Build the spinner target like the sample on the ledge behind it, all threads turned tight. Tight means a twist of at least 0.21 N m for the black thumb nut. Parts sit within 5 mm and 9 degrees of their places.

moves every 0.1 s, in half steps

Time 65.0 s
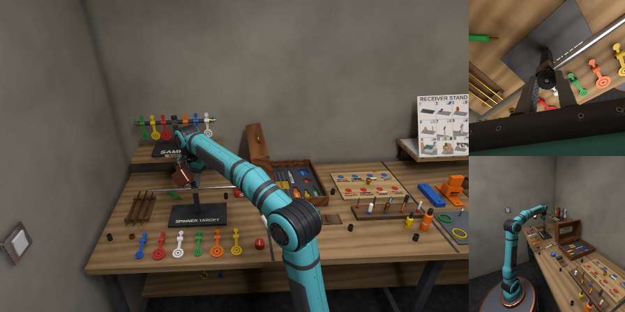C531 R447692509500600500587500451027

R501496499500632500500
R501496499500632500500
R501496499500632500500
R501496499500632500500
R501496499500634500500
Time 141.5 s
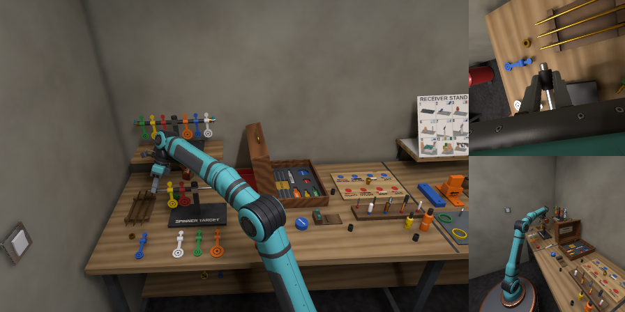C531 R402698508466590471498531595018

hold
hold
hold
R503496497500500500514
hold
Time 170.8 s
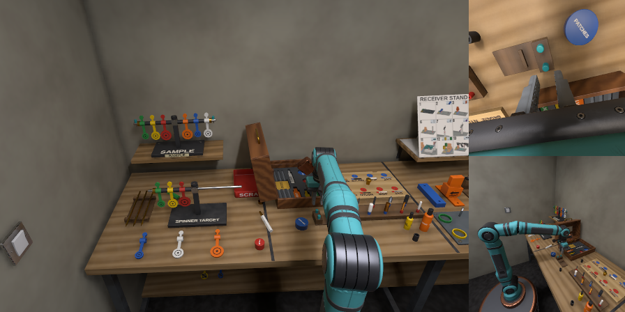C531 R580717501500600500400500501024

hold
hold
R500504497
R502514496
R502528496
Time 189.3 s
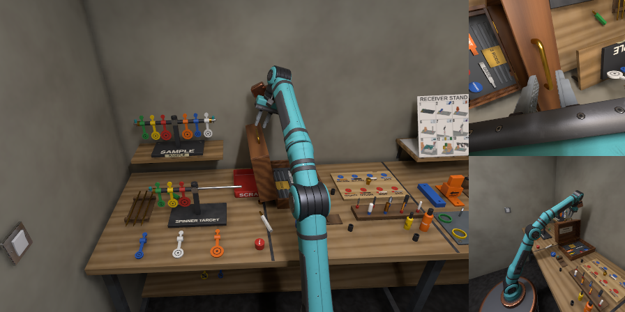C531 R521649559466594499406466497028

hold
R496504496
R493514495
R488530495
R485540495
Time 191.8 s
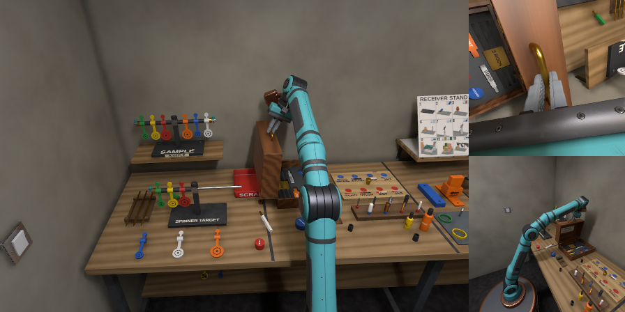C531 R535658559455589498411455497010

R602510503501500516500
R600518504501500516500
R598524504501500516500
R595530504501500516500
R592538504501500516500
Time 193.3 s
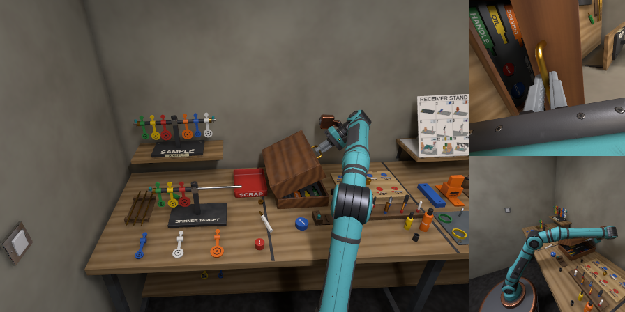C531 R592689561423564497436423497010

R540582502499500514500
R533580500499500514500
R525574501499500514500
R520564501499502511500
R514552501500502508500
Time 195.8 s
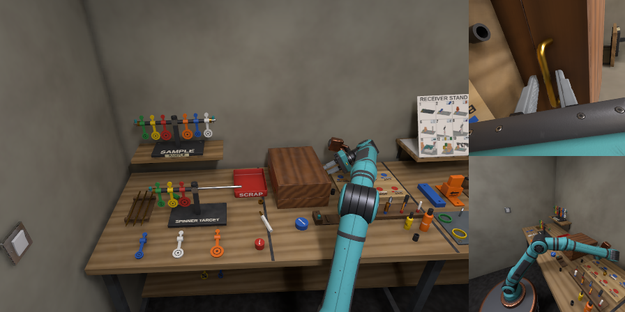C531 R602717562413550496451413498028

R529480493501500499506
R534476481506502495500
R534474466512502492500
R528476445516502488500
R524482428522502486500
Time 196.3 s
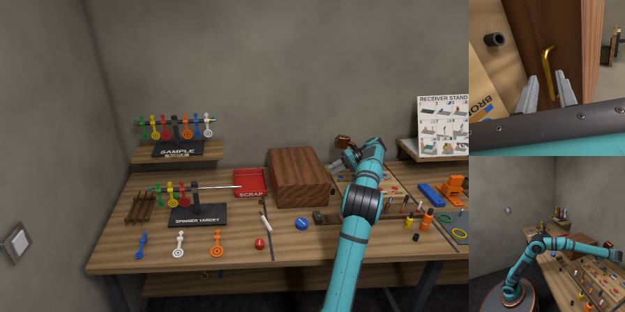C531 R609713558415552499448415495028

R513488410528502480500
R504492397532502476500
R497498389534504472500
R498500387536504471500
R497502389536504471500
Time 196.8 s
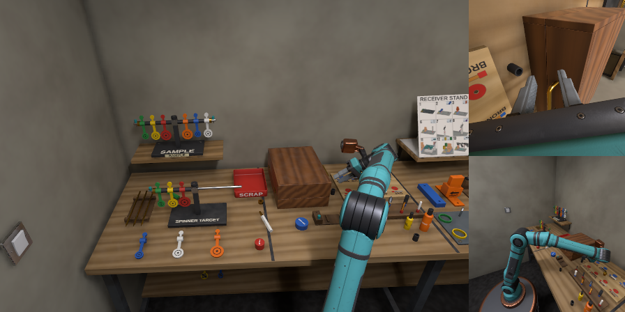C531 R611712535426565517433430476034

R500504390536504471500
R503504393536504471500
R504504394536504471500
R504506394536504471500
R503508395534504472500
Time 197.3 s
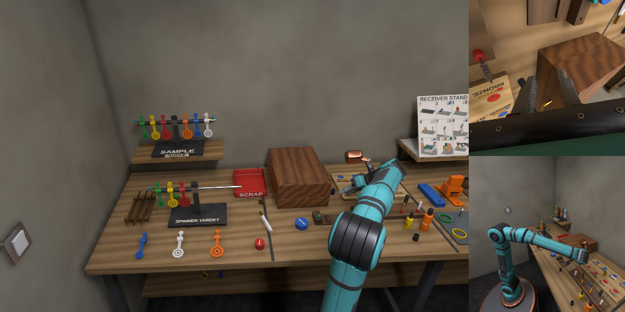C531 R611714511443572539419456462034

R506512396534504472500
R507518397534506472500
R507526400534506472500
R507530405533506473500
R507532418527504479500
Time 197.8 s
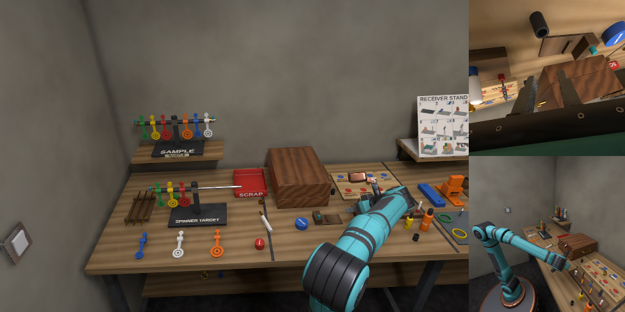C531 R612719489460569560411485458034

R508530434522502483500
R505522452516502488500
R505516466510502491500
R503508479506502495500
hold
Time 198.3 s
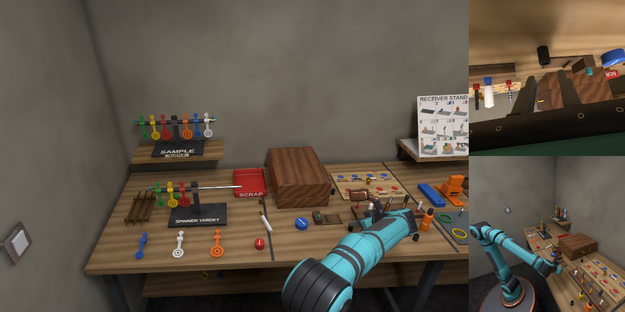C531 R613724478468564569409500458034

hold
hold
hold
hold
R501498499
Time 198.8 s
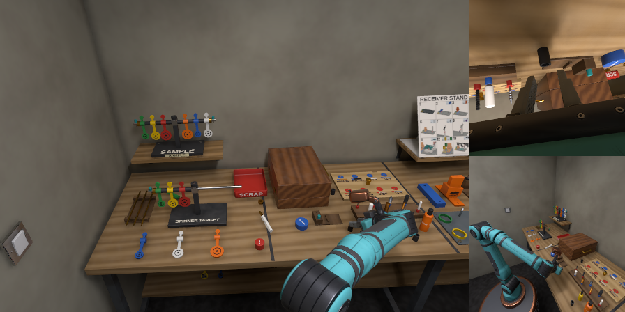C531 R613724478468564570409500458034

hold
hold
R501498499
hold
hold
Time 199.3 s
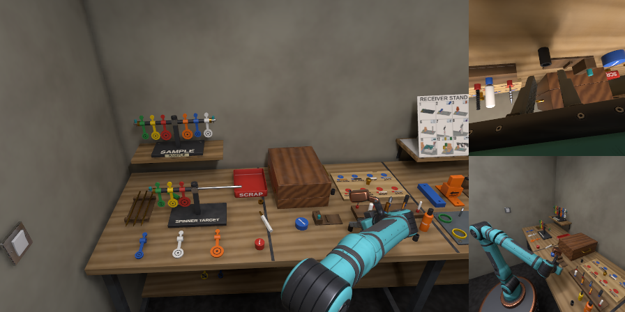C531 R613724478468564570409500458034

hold
hold
hold
hold
hold
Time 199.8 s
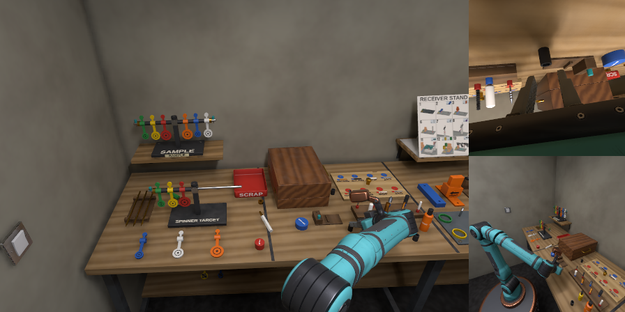C531 R614724478468564570409500458034

hold
hold
hold
hold
hold
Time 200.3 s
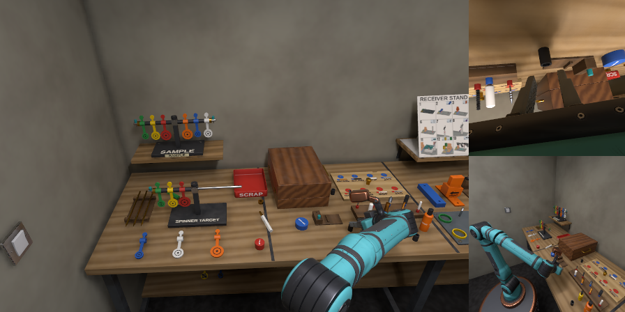C531 R614724478468564570409500458034

hold
hold
hold
hold
hold
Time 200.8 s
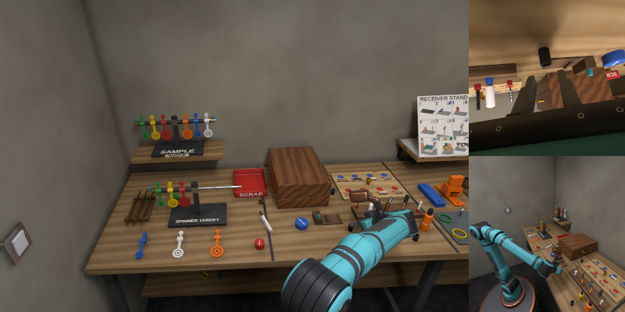C531 R614724478468564570409500458034

hold
R499506501
R496516504
R494530508
R491538511
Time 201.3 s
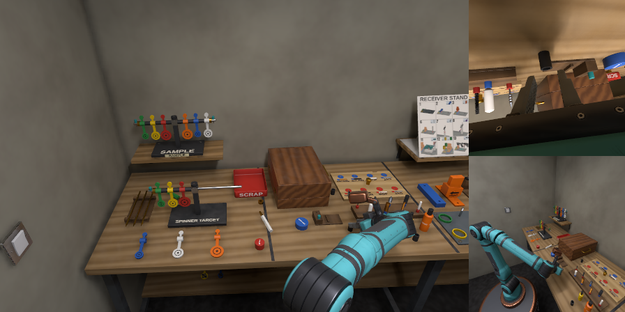C531 R613726479468564570409500458034

R491542514
R491538514
R494526508
R496514504
R499506501
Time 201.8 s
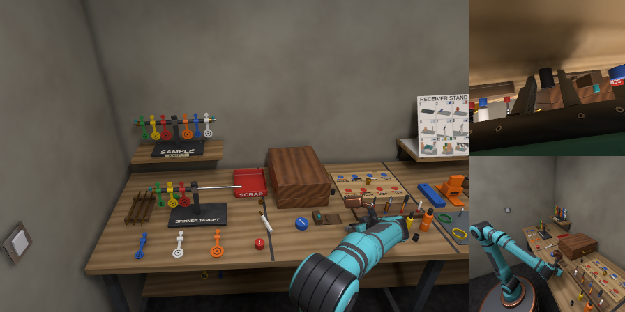C531 R611734482468564570409500458034

hold
hold
R500498497500500500466
hold
hold
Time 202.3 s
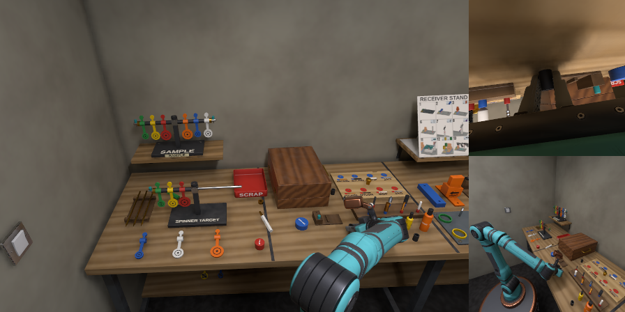C531 R611735482468564570409500458019

hold
R499496499
R499492496
R499484496
R493474495501500504500
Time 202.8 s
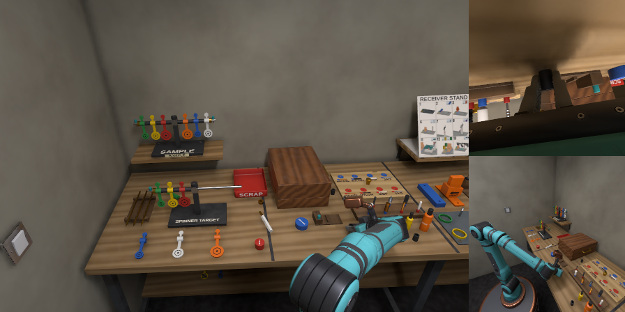C531 R611734482468564569409500458019

R483464499501500510500
R464454505501502516500
R447446513500502521500
R425444519501502528500
R409446525501502537500
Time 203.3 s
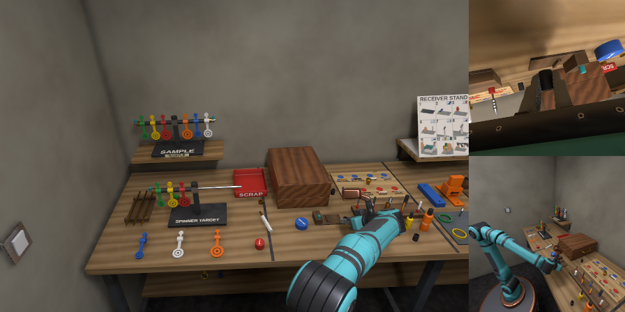C531 R604726484462561570409490460019

R395452530501502543500
R386456532500500545500
R381460532502500547500
R379462530502500547500
R379462530500500545500
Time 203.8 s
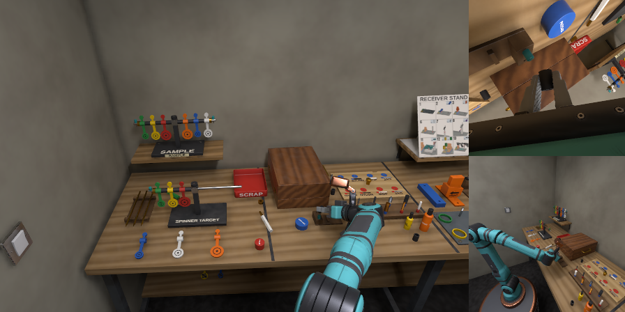C531 R577715492444544571418459461019

R382464530499498547500
R384464529499498547500
R387466529499500547500
R388466528500500545500
R391466528501500543500
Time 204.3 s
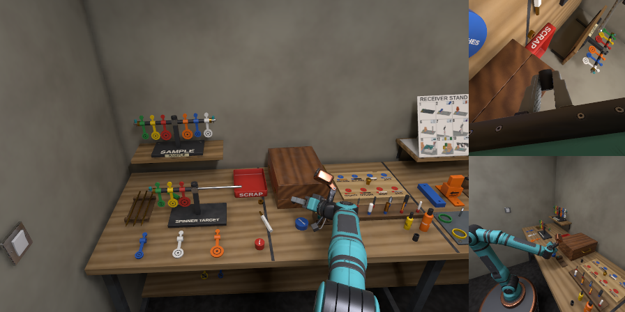C531 R551707499432522570437433461019

R395468527501500543500
R399470526501500543500
R402474523500498545500
R404476522500498545500
R407478522500498545500
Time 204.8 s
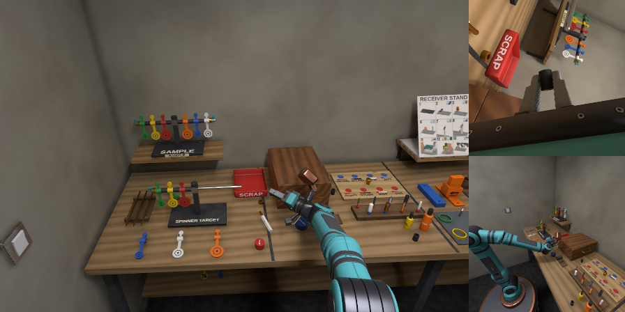C531 R530702505428501570460417461019

R410480519502498544500
R416482517502498541500
R423486516501498540500
R434486513501500534500
R447488510500500527500
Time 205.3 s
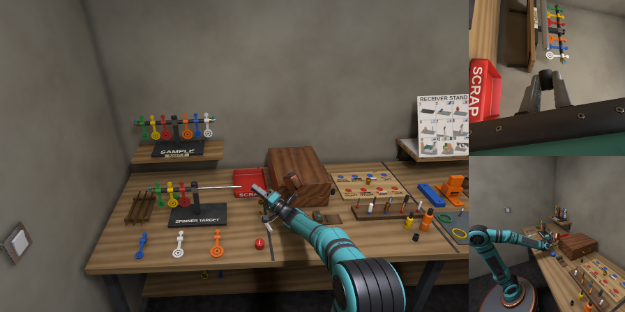C531 R510698510431478569490409460018

R463490506502500520500
R476492503501498513500
R489496502
hold
hold
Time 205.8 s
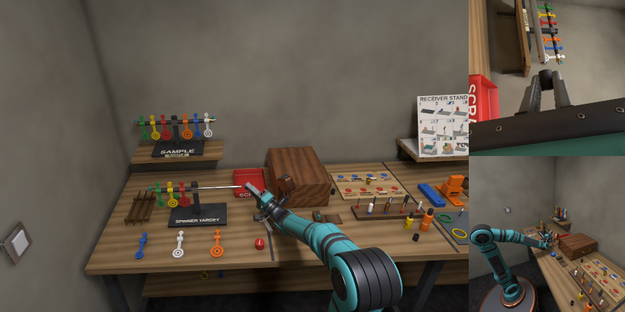C531 R504697512434469569501408460018

R500498497
hold
hold
hold
hold
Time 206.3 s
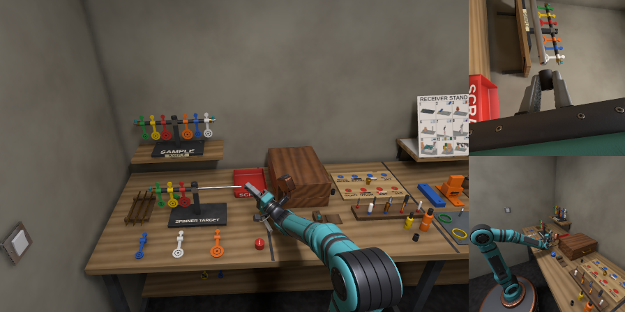C531 R503697512434469569501409460018

hold
hold
hold
R497496497
R493496498
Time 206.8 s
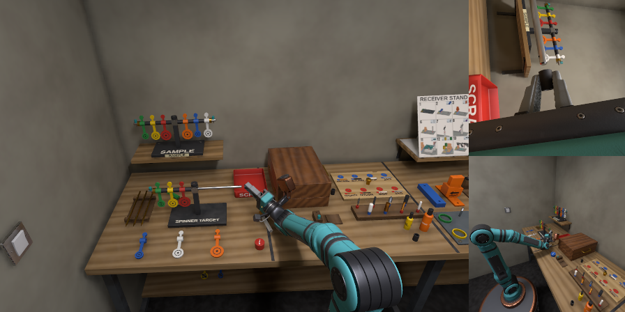C531 R503697512434469569501408460018

R487498498
R482498498501502501500
R473498497
R468498497
R462498497
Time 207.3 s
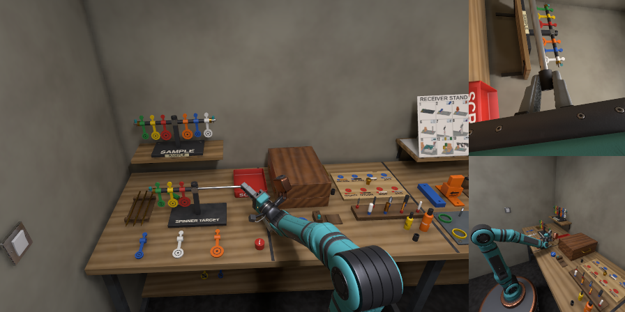C531 R499696512435468569501409459018

R459498496
R462498497
R468498497
R479498497
R487498498
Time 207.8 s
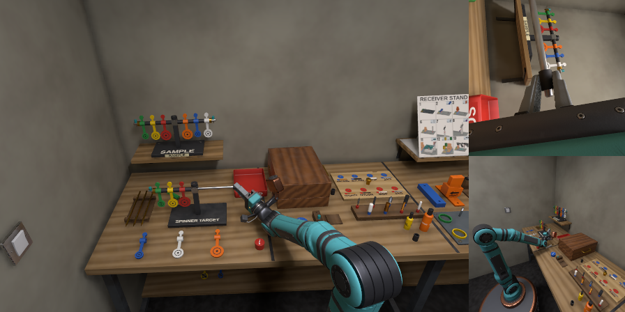C531 R491697512435468569501409459018

hold
R499498499
hold
hold
hold
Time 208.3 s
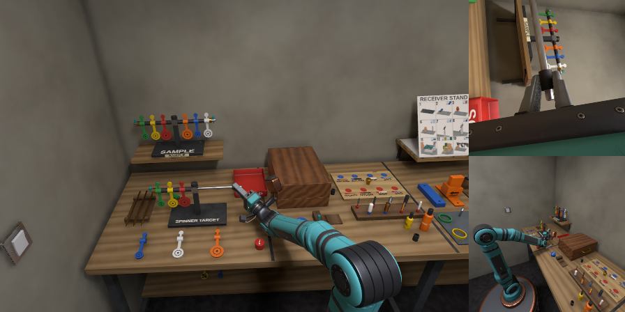C531 R490697512435468569501409459018

hold
hold
hold
hold
hold
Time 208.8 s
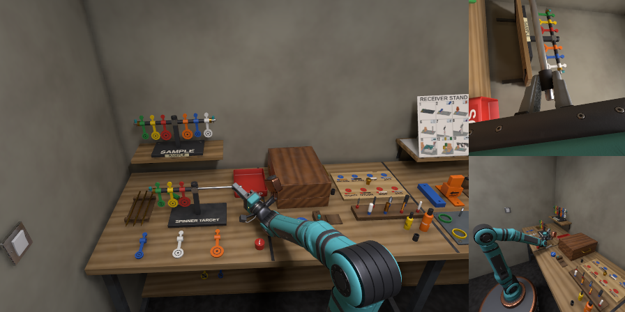C531 R490697512435468569501409459018

hold
hold
hold
R500498497500500500514
hold
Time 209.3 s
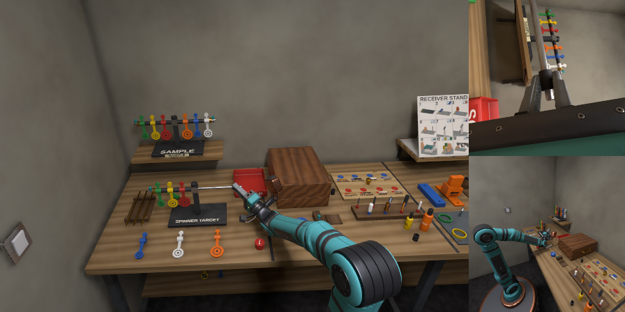C531 R490697512435468569501409459018

hold
hold
R502498496
R503502489
R507506478
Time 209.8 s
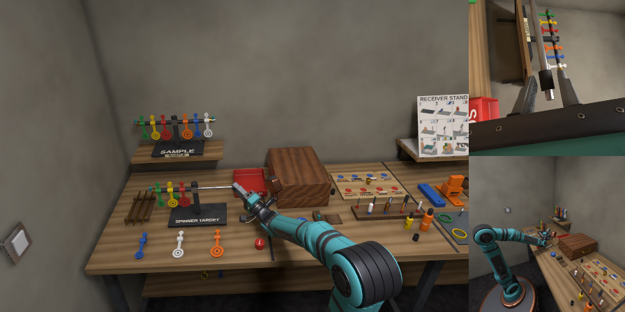C531 R490697511435469569501409459032

R510512467499500499500
R512518457497498497500
R513524448496498493500
R510528445494496487500
R507530445490496480500
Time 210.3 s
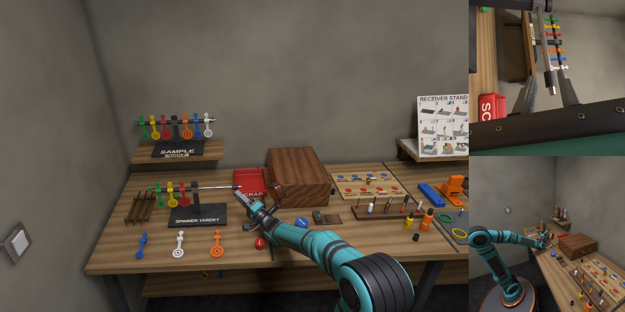C531 R492701503433472569499408461032

R501530450484494474500
R497530457482492468500
R492530464479492465500
R490530468479492462500
R490530468478492461500
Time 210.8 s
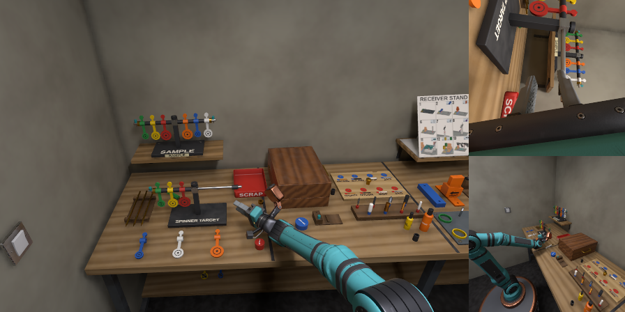C531 R491708493426496567480406472032

R490528468478490461500
R489526470478490461500
R486524470478492461500
R485522471478492461500
R482520468477492462500
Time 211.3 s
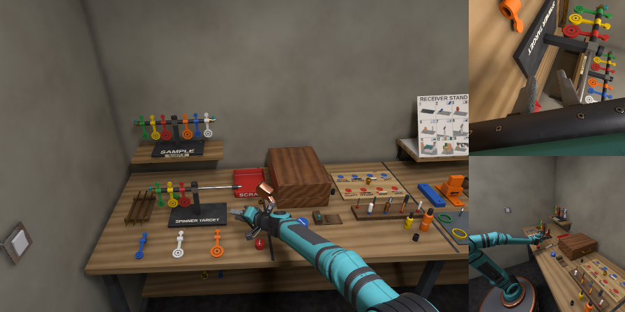C531 R488715486426533559451414487032

R482518468477492462500
R481518466475492460500
R482518468477490459500
R483518467478490461500
R483518467478492461500
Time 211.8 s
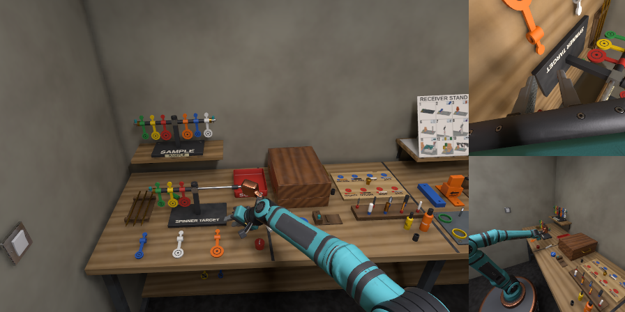C531 R483720479437563545428430497032

R482516465477492462500
R483514469477492462500
R483512472478492461500
R483508472478492461500
R482506474478490461500
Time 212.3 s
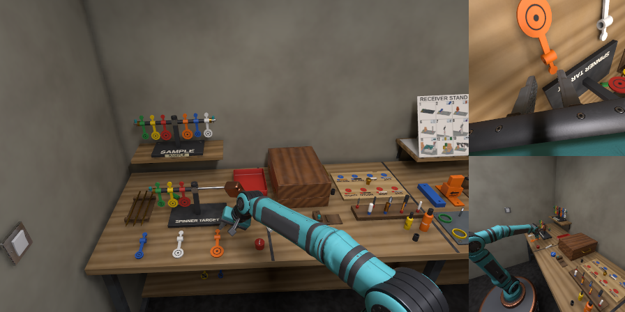C531 R479723472458586528411455503032

R480502475477490462500
R478500479477490462500
R478496482477492462500
R480494483481492464500
R482494483482492468500
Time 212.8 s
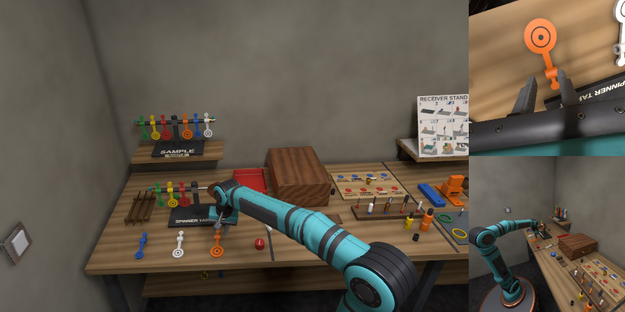C531 R474724468481598511402481502032

R487496485484492474500
R491496490487494479500
R492496491492496485500
R495496494495498491500
hold
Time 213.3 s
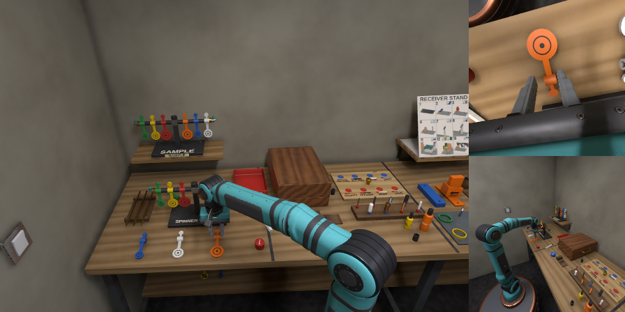C531 R471723466499600501400499498032

hold
hold
hold
hold
hold
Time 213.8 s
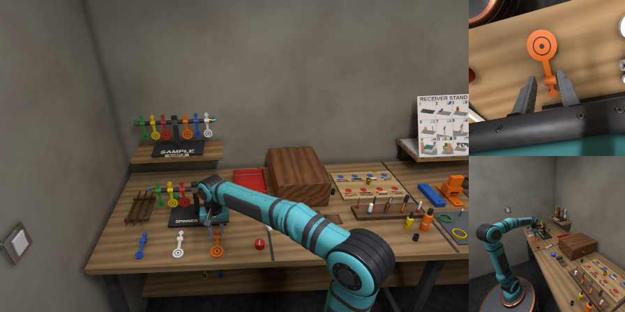C531 R471723466500600500400500498032

hold
hold
hold
hold
hold
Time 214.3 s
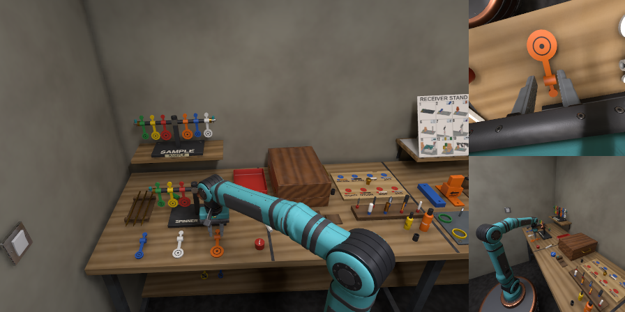C531 R471723466500600500400500498032

hold
R501508499
R501520499
R501538499
R501550499
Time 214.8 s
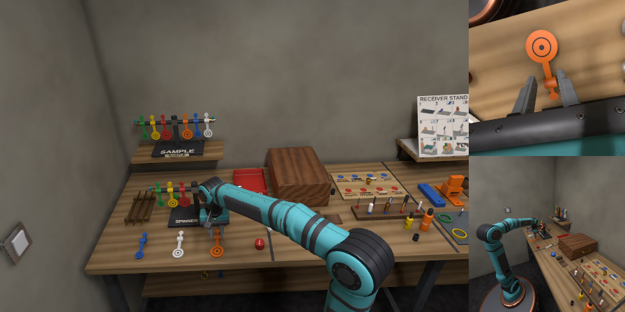C531 R471725466500600500400500498032

R501554499
R501548499
R501534499
R501520499
R501508499
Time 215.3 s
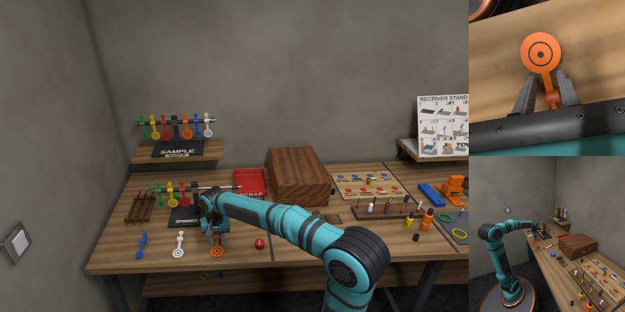C531 R471736466500600500400500498032

hold
hold
R500498500500500500467
hold
hold
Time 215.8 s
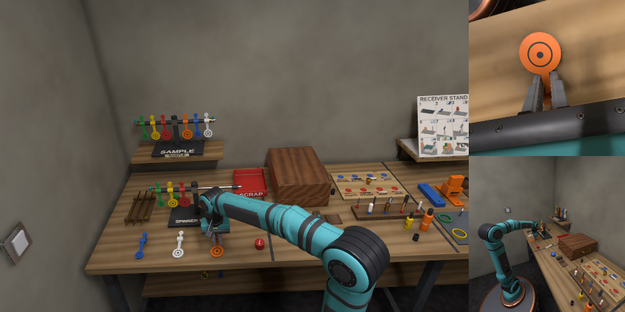C531 R471737466500600500400500498013

R501498499
hold
R501492499
R504484499
R510474502504500499500
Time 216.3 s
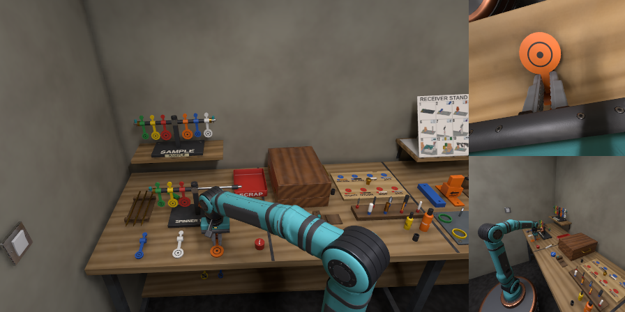C531 R471736466500600500400500498011

R517468504508500500500
R526462509517500501500
R535458515523500501500
R544458522531500502500
R549464528537500499500
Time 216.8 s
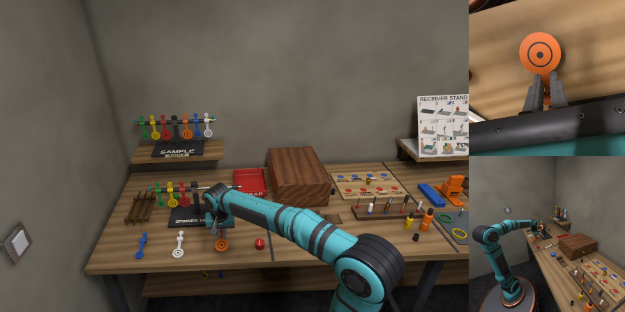C531 R477729469499599513400500498011

R553468533543500499500
R556472536545500500500
R556472538547500501500
R557472540547500501500
R556470538547500501500
